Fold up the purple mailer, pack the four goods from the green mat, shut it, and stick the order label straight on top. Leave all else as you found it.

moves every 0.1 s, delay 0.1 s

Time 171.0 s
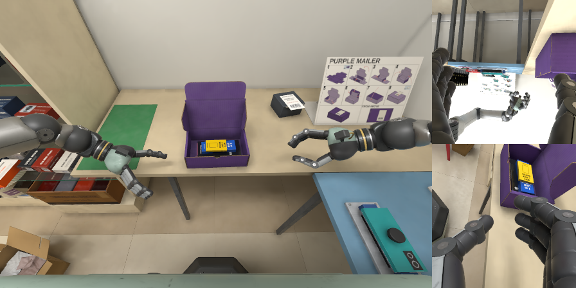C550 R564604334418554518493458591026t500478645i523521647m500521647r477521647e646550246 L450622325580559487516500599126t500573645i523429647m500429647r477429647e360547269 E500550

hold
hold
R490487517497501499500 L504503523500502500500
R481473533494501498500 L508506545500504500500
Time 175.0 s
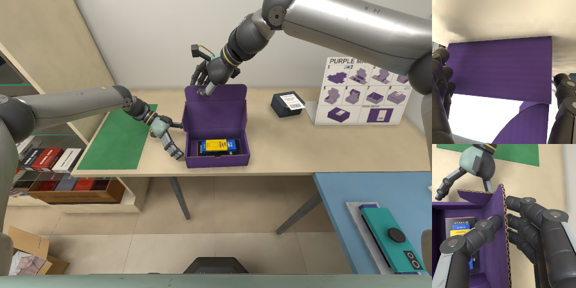C550 R488578377441572537496451587000t500490644i523510647m500506647r477504645e597530314 L468633369577559476530500595126t500573645i523429647m500429647r477429647e398553313 E500550

R502518477538500501500e533526488
R501522480538500501500i500488496e526536491
R502523485531500501500t500506498i500485494m500492497
R502522490524500500500t500506498i500488495m500492497
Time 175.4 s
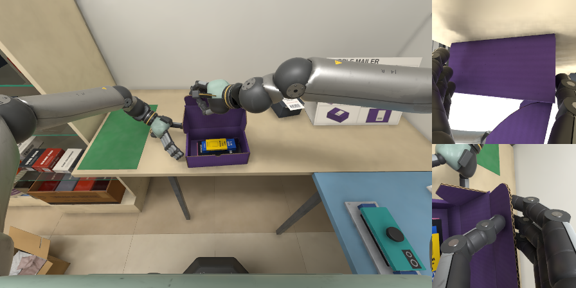C550 R488584369439538570499412547000t500494642i523514649m500509648r477505646e608543310 L468634370577559476530500595126t500574645i523429647m500429647r477429647e398553314 E500550

R500519493521500500500r500496498 Lt500499500
R500520494520500500500e505549494
R500521496520500500500e500558493
R500520499520500500500e494561492
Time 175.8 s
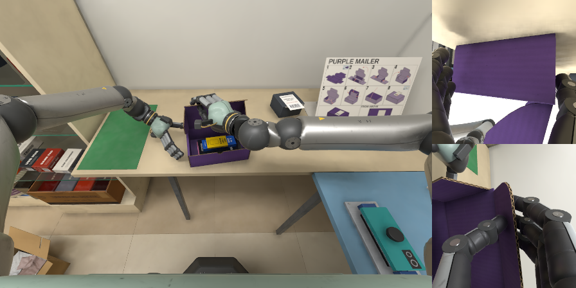C550 R488588366439518577500403523000t500495642i523512648m500510648r477508647e611562307 L468634370577559476530500595126t500574645i523429647m500429647r477429647e398553314 E500550

R500520500522500500500e488556493 Lt500498500
R500520502523501500500i500492497m500491496
R500521505526501500500
R501518504522501500500i500494498r500491496
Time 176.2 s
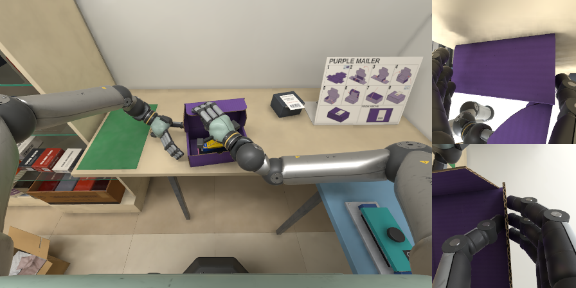C550 R488596368439488578501401485000t500494643i523510647m500510648r477510647e606582304 L468634369577559476530500595126t500573645i523429647m500429647r477429647e398553313 E500550

R501512501511501500500
R501505500
Rt500507497i500496499m500492497r500490496
R501503500500500500500
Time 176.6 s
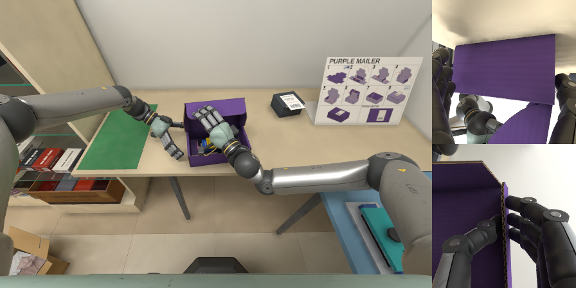C550 R488597368439483577501402479000t500493643i523510647m500510648r477510647e603586304 L468634369577559476530500595126t500573645i523429647m500429647r477429647e398553313 E500550

hold
R501499500494500499500t500503498i500498499m500496498r500495498
R501492499483500499500t500499500i500500499m500499500r500499500e512476504
R500486498476500499500i500501500m500501500r500501500e516464506
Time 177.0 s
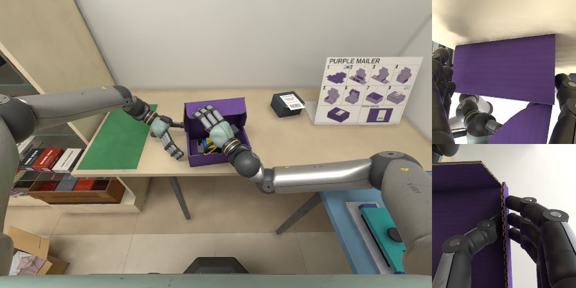C550 R488595368439492579501401490000t500493643i523511647m500511648r477511648e605582304 L468634369577559476530500595126t500573645i523429647m500429647r477429647e398553313 E500550

R500484498475500499500t500499500e517458505 Lt500499501
R499484499477499498500t500499500i500501500m500501499e515453505
R499484501479499498500t500498500i500501500r500500499e510451506
R500486502479500499500t500495500i500505499m500505499r500504499e503455507
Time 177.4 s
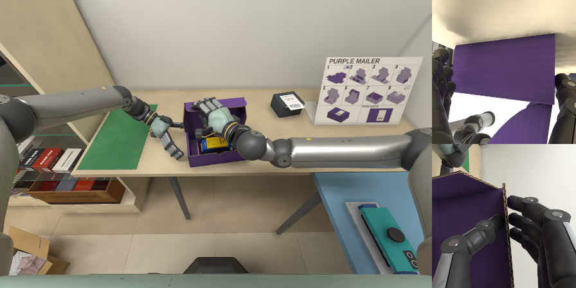C550 R488589368439519577499403524003t500492643i523513648m500512648r477512648e611564306 L468634369577559476530500595126t500573645i523429647m500429647r477429647e398553313 E500550

R500483499478500499500t500490501i500508499m500508499r500507499e497457508
R501481494478499498500t500486502i500509499m500510500r500510500e494458509
R500478493478498499500t500485502i500510500m500510500r500511500e491462507
R498475498477497501500t500485501i500510500m500510500r500511500e490466505
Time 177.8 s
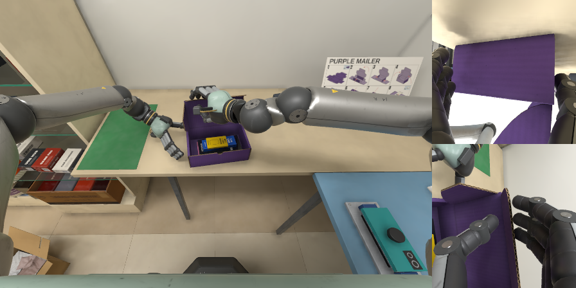C550 R488582367438542566498415552024t500480645i523521647m500522647r477521647e609546309 L468634369577559476530500595125t500572645i523429647m500429647r477429647e398553313 E500550

R496474504478495503500t500486501i500511500m500511500r500511500
R495476507481494504500t500488500i500510500m500510500r500510500
R496481509484494504500
R499489509488495504500i500503500
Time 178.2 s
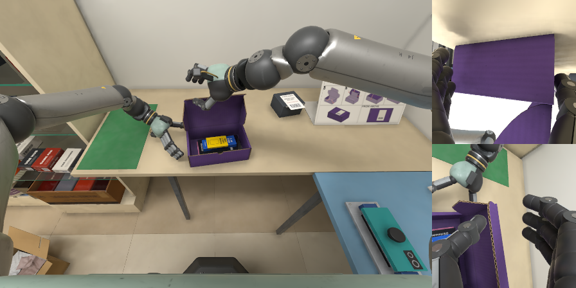C550 R485571370430556545497435576050t500465645i523533647m500533647r477533647e606538310 L468633369577559476530500595125t500572645i523429647m500429647r477429647e398553313 E500550

R502492509490497504500
R503495509490498503500
R502495509490498503500
R502495510491497503500
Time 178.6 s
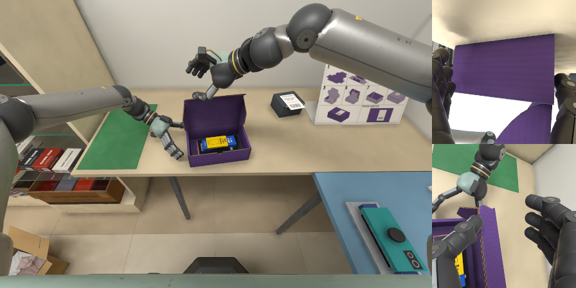C550 R486569374426558534497447585052t500464645i523534647m500534647r477534647e604538311 L468633369577559476530500595125t500572645i523429647m500429647r477429647e398553313 E500550

R503495510491497503500 Lt500500499
R503495509491498503500
R502496507492498503500
R501498503
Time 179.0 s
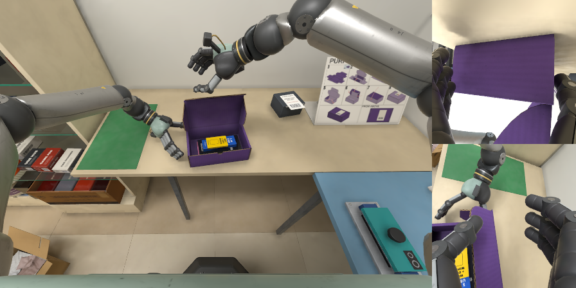C550 R487567378422558524496458591052t500464645i523534647m500534647r477534647e602538313 L468633369577559476530500595125t500572644i523429647m500429647r477429647e398553313 E500550

hold
Lt500500501
hold
hold
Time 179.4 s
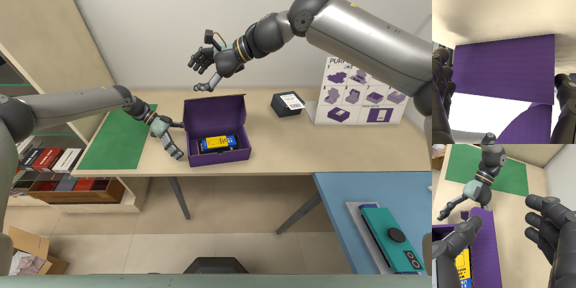C550 R487567378422558524496458590052t500464645i523534647m500534647r477534647e601538313 L468633369577559476530500595126t500573645i523429647m500429647r477429647e398553313 E500550

hold
R502499498
hold
hold
hold
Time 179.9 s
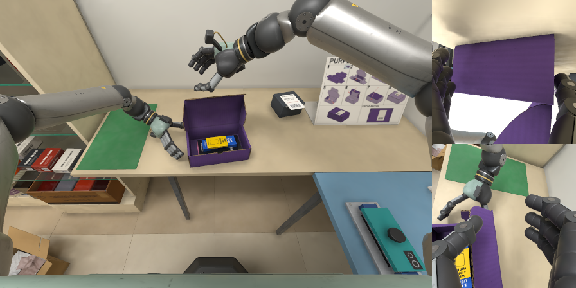C550 R487567378422558524496457590052t500464645i523534647m500534647r477534647e602538313 L468633369577559476530500595126t500573645i523429647m500429647r477429647e398553313 E500550

R500503501500498500500 L486494500500495500500
R499506503500496500500 L474486500500491500500
R498507503500496500500 L477476491500492500500
R498506503500496500500 L489468480500495500500e470483477
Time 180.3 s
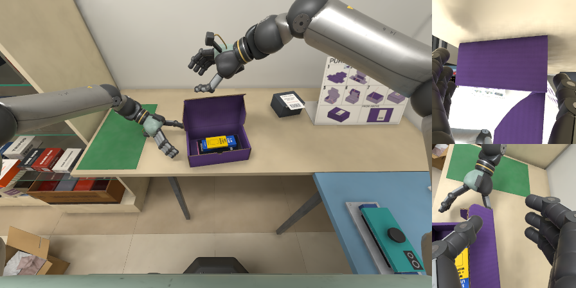C550 R487570379421558520492458590052t500464645i523534647m500534647r477534647e600539314 L460628368579559483521500598126t500573645i523429647m500429647r477429647e388550306 E500550

R500506503500495500500 L498461471
R501507503500496500500 L503458468
R500508502500497500500e494499503 L507462470
R500509500500497500500 L510468475
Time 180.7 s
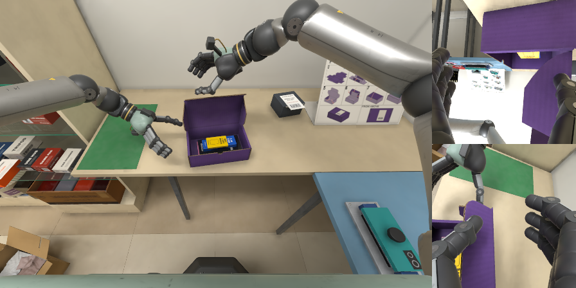C550 R486574381420558515486458590052t500464645i523534647m500534647r477534647e598540315 L461611356580559485518499598126t500573645i523429647m500429647r477429647e376543294 E500550

R501509497 L515481486
R502511493 L518493495
R504511487 L515502495
R505512480 L508506492500500500500
